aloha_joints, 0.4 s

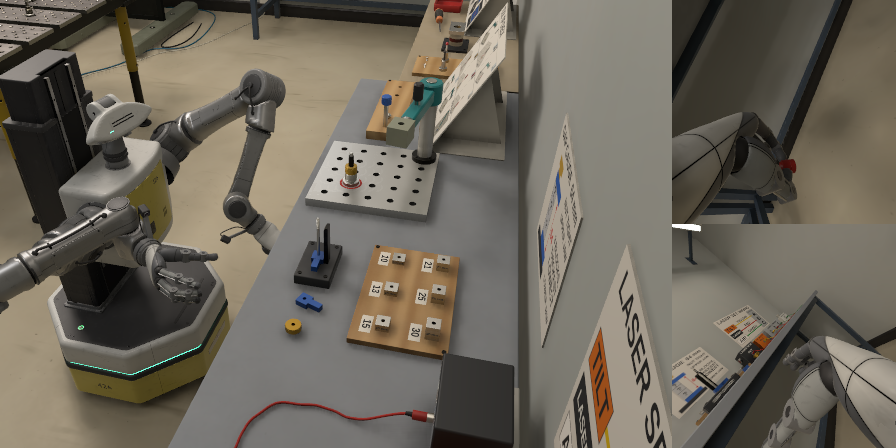R joints -30 107 64 144 -145 90 -9, 493 -406 788, 99 12 -3, 13 -99 8, 104, tips 9 -10 133, 25 112 135, 7 113 135, -11 113 131. L joints 125 32 -125 135 45 -63 113, 530 5 469, 21 32 -93, -90 42 -6, 4, tips 17 -37 122, 18 -66 123, 7 -48 68, -11 -46 60. Torso joints 172. Base. Camera 987 -1266 1621, -19 78 -60, 97 24 0
[2.186, 0.552, -2.189, 2.352, 0.788, -1.108, 1.979, 0.04, 0.017, -0.037, 0.122, 0.018, -0.066, 0.123, 0.007, -0.048, 0.068, -0.011, -0.046, 0.060, -0.528, 1.870, 1.111, 2.506, -2.523, 1.568, -0.154, 1.00, 0.009, -0.010, 0.133, 0.025, 0.112, 0.135, 0.007, 0.113, 0.135, -0.011, 0.113, 0.131, 0.172, 0.000, 0.000, 0.000]

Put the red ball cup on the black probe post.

[2.473, 0.453, -2.096, 2.313, 1.177, -1.150, 1.733, 0.00, 0.017, -0.046, 0.119, 0.019, -0.058, 0.120, 0.007, -0.048, 0.068, -0.011, -0.046, 0.060, -0.528, 1.870, 1.111, 2.505, -2.522, 1.566, -0.155, 1.00, 0.009, -0.010, 0.133, 0.025, 0.112, 0.135, 0.007, 0.113, 0.135, -0.011, 0.113, 0.131, 0.172, 0.000, 0.000, 0.000]
